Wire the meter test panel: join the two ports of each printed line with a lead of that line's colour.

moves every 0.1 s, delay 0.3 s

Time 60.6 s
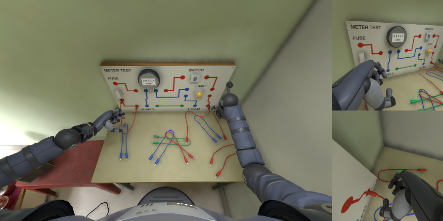C551 R573652371456577546587549500016t517525606i517569608m507544574r490541565l479539559e581623272 L449626332567572520501526403016t517475606i517431608m507457574r490460566l479461560e367583238 E500552

R491501493501481500500
R491501493500481500500
R491501493501481500500e514496495
R490502492501481500500
R490502493501480500500
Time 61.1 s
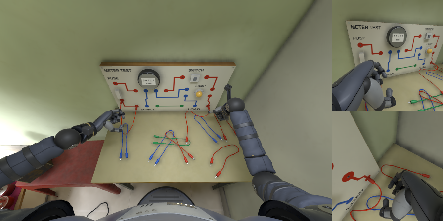C551 R569651365444577530582549530016t517525606i517569608m507544574r490541565l479539559e587623265 L449626332567572520501526403016t517475606i517431608m507457574r490460566l479461560e367583238 E500552

R490501493501480501500
R490501493501481501500
R491502493501481500500
R491502493501481500500
R491502493501481500500
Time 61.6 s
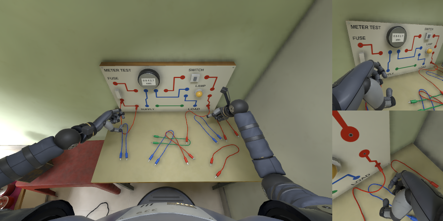C551 R564652361436576511568548556016t517525606i517569608m507544574r490541565l479539559e593621263 L449626332567572520501526403016t517475606i517431608m507457574r490460566l479461560e367582238 E500552

R490501493501481500500
R490501493501481500500
R490501493501481500500
R490502493501481500500
R490501493501481500500
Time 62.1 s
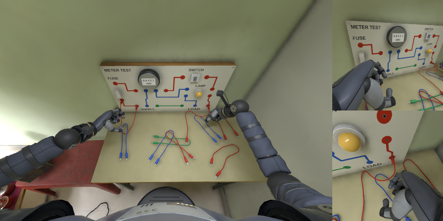C551 R558653355437577487541547579016t517525606i517569608m507544574r490541565l479539559e597619264 L449626332567572520501526403016t517475606i517431608m507457574r490460566l479461560e367582238 E500552

R490502493502481501500
R490503493502481501500
R490504493503481502500
R490505493504481504500
R490505493505482505500
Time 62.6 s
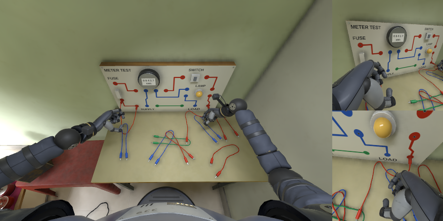C551 R553654351445577467509544589016t517525606i517569608m507544574r490541565l479539559e598616267 L449626332567572520501526403016t517475606i517431608m507457574r490460566l479461560e367582238 E500552

R490506493505482504500
R490506493505482504500
R490506493504482505500
R490506493504482505500
R490505493505482504500
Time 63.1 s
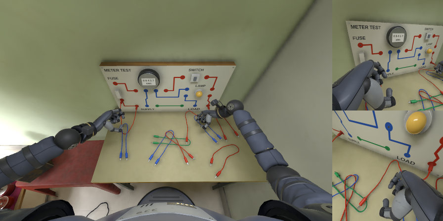C551 R547657346454577456475537590016t517525606i517569608m507544574r490541565l479539559e597616269 L449626332567572520501526403016t517475606i517431608m507457574r490460566l479461560e367582238 E500552

R490505493505482504500
R490504493505482505500
R491501494505482505500
R491499495505482504500
R492498495504482504500
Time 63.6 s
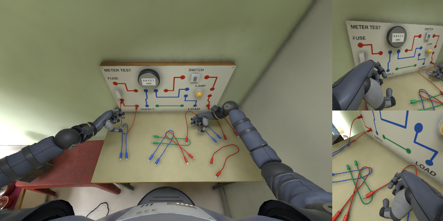C551 R542660342464577448443526578016t517525606i517569608m507544574r490541565l479539559e594616272 L449626332567572520501526403016t517475606i517431608m507457574r490460566l479461560e367582238 E500552

R493497495504482504500
R492497494505482504500
R492497494505482505500
R491501493504482505500
R489506493504482504500
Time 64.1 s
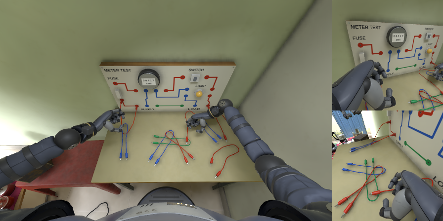C551 R538660339476580444418514555016t517525606i517569608m507544574r490541565l479539559e591615278 L449626332567572520501526403016t517475606i517431608m507457574r490460566l479461560e367582238 E500552

R488514491505482504500
R487519490504484504500
R489517491503488503500
R493511495502492502500
R497505498
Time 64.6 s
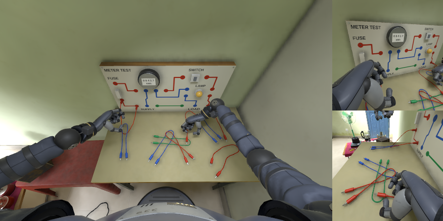C551 R534662336487583445404504528016t517525606i517569608m507544574r490541565l479539559e585615283 L449626332567572520501526403016t517475606i517431608m507457574r490460566l479461560e367582238 E500552

hold
R500500500
hold
Rt500504500i500496500
R500503500t500505500i500495500
R500506499i501495500
R499510499501499500500i501495500
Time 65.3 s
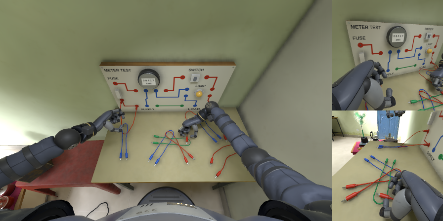C551 R530668333491584446401500516016t517525606i517569608m507544574r490541565l479539559e581615284 L449626332567572520501526403016t517475606i517431608m507457574r490460566l479461560e367582238 E500552

R500512499t501502500i501495500
R500511500i500495500
R500509500t500503500i500495500
Rt500503500i501495500
R500501500t500504500i501495500
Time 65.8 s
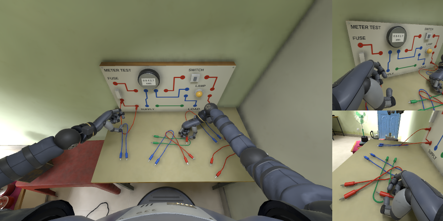C551 R530672333492584447401500515007t517530606i518561608m507544574r490541565l479539559e580616285 L449626332567572520501526403016t517475606i517431608m507457574r490460566l479461560e367582238 E500552

Rt500500499i500499499
Rt500504498i500495498m500500498r500500499l500500499
Rt500508496i501492495m500500497r500500497l500500497
Rt501509496m500500497l501500497
Rm500500497r500500497
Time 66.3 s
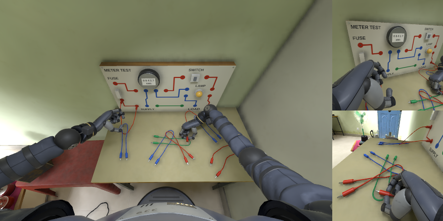C551 R530674333492584447401500515003t518532607i519556609m507544574r490541565l479539559e579616285 L449626332567572520501526403016t517475606i517431608m507457574r490460566l479461560e367582238 E500552

R500498500i502492496m500500497r500500497l501501498
R500496500m500500497l500500498
R501490501499502500500m500500497r500500497l500500498
R502483501498505500500m500500497r500501497l500500498
R504476502497509500500
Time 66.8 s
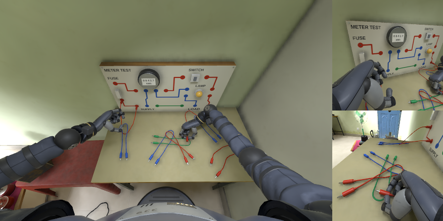C551 R530674333492584447401500515001t518534606i519556608m507544570r490541562l479540556e579616285 L449626332567572520501526403016t517475606i517431608m507457574r490460566l479461560e367582238 E500552

R506474504496512500500m500500497r500501498l500501498
R507479505495514501500
R508485506494516501500
R509490506493517501500m500501498r500501499l500501499
R509493507494518501500
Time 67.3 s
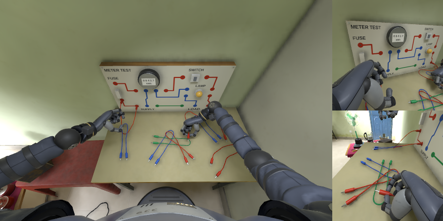C551 R532664334485582445404501527001t518534606i520556608m507544566r490541558l478540553e584616282 L449626332567572520501526403016t517475606i517431608m507457574r490460566l479461560e367582238 E500552

R509494506494518500500
R509494506494518500500
R508495506494518501500
R509495507494518501500
R509494506494518501500
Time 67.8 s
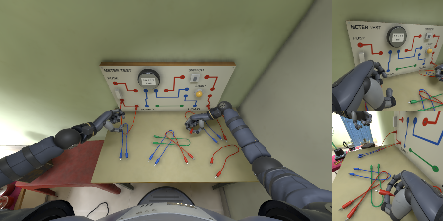C551 R535658337468576443415504553001t518534606i520556608m507545563r490542557l478542551e589617276 L449626332567572520501526403016t517475606i517431608m507457574r490460566l479461560e367582238 E500552

R509493506494518500500
R509493506494518500500
R509493506494518501500
R508493506494518501500
R508492506494518501500e509500487
